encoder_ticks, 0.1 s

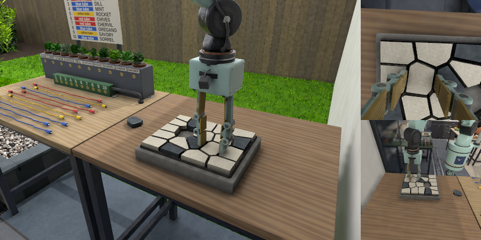R joints 47 47 102 1 31 -43, 569 -568 88, 1 1 -100, 9 100 1, 60. Torso joints 222. Camera -16 -826 472, 76 48 -44, 53 -85 -2
2580,2584,3214,2061,2395,1564,60,222

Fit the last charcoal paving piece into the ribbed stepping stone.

2566,2565,3229,2060,2399,1573,82,222
